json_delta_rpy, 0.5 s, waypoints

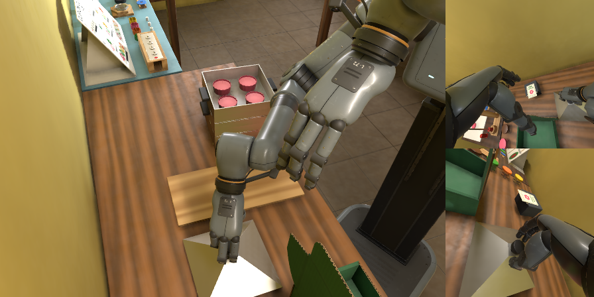R 642 -197 92, 0 0 -100, 83 56 1, 48, tips 17 15 124, 26 79 125, 6 79 125, -13 40 67. L 602 -79 471, 0 0 -100, -100 0 0, 96, tips 17 13 122, 29 -106 123, 6 -107 125, -18 -107 121. Base. Camera 948 88 840, -48 -49 -72, -72 70 0

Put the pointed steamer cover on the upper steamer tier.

{"right": {"position": {"x": 0.3, "y": -0.3, "z": -2.6}, "rotation": {"roll": 0.0, "pitch": -0.1, "yaw": 0.0}, "grip": 0.27, "thumb": {"thumb_x": 0.0, "thumb_y": 11.9, "thumb_z": 0.0}, "index": {"index_x": -1.0, "index_y": -13.0, "index_z": 0.0}, "middle": {"middle_x": 0.0, "middle_y": -12.0, "middle_z": 0.0}, "ring": {"ring_x": 0.0, "ring_y": 0.5, "ring_z": -0.2}}, "left": {"position": {"x": -0.4, "y": -0.1, "z": 0.2}, "rotation": {"roll": 0.0, "pitch": -0.1, "yaw": 0.0}}, "base": {"forward": -0.1, "left": -0.1, "turn_left": 0.0}}
